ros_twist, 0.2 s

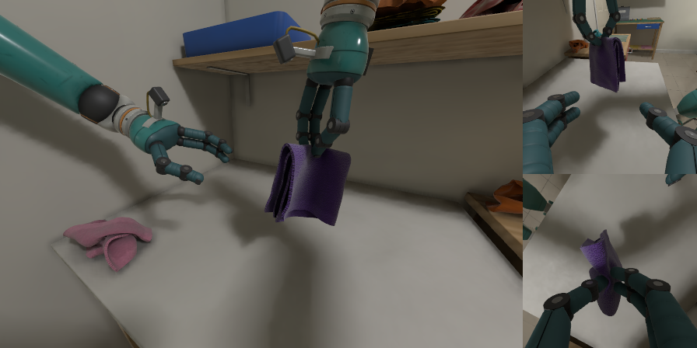R 472 82 1002, -2 11 -99, 79 61 6, 4, tips 0 -11 145, 12 9 147, -12 12 147. L 419 252 961, 18 -90 -41, -98 -15 -10, 79, tips 0 49 145, 12 -48 147, -12 -48 146. Base. Head 26 24. Camera 191 40 1073, 82 40 -41, 43 -90 0

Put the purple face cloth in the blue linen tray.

right_twist: {linear: {x: -0.008, y: -0.024, z: 0.040}, angular: {x: 0.02, y: 0.03, z: -0.46}}
right_gripper: {position: 0.000}
right_thumb: {thumb_x: 0.000, thumb_y: 0.000, thumb_z: 0.000}
right_index: {index_x: 0.000, index_y: 0.000, index_z: 0.000}
right_middle: {middle_x: 0.000, middle_y: 0.000, middle_z: 0.000}
left_twist: {linear: {x: 0.003, y: -0.018, z: 0.013}, angular: {x: -0.10, y: 0.04, z: -0.01}}
left_gripper: {position: 0.080}
left_thumb: {thumb_x: 0.000, thumb_y: 0.000, thumb_z: 0.000}
left_index: {index_x: 0.000, index_y: 0.000, index_z: 0.000}
left_middle: {middle_x: 0.000, middle_y: 0.000, middle_z: 0.000}
cmd_vel: {linear: {x: 0.000, y: 0.000}, angular: {z: 0.00}}
head: {pan: 0.00, tilt: 0.00}
